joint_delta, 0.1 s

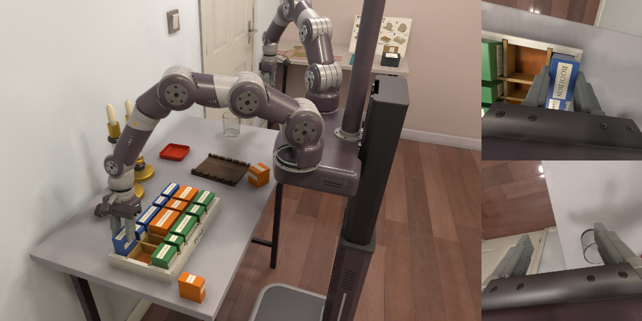R joints 51 33 23 76 0 47 -51, 354 -546 239, 0 0 -100, 0 100 0, 94. L joints 22 61 10 76 -23 30 -92, 502 414 95, 0 21 -98, 100 1 0, 37. Torso joints 913. Base. Camera -69 995 813, 29 -80 -53, -94 -35 1

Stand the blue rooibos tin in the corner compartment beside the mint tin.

R500500500501500500500500 L500524506484489485512490 B500500500
